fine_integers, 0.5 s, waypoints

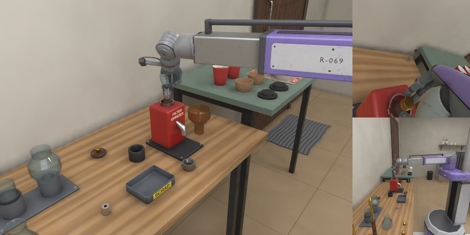R 761 -102 211, -1 2 -100, 51 -86 -2, 26, tips 15 27 121, 24 69 123, 6 68 123, -9 31 78, -18 32 70. Base. Camera 241 734 620, 45 -77 -46, -87 -49 -3
76088,-10234,21085,-30134,-8208,22,2645,1467,2704,12148,2395,6856,12337,584,6841,12300,-859,3126,7815,-1827,3238,7006,0,0,0

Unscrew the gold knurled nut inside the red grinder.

76249,-10249,21185,-29849,9580,-15,1936,1467,3003,12148,2395,6156,12237,584,6341,12300,-859,3116,7780,-1788,3238,6980,0,-1,1
